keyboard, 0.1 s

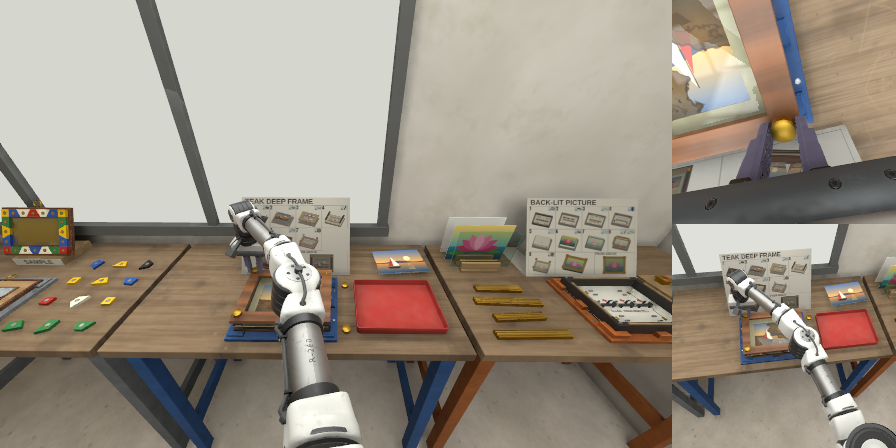R -283 556 631, 0 100 0, -100 0 5, 26. Base. Camera 629, 0 51 86, 100 0 0

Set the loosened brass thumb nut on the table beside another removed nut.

> q10 x5
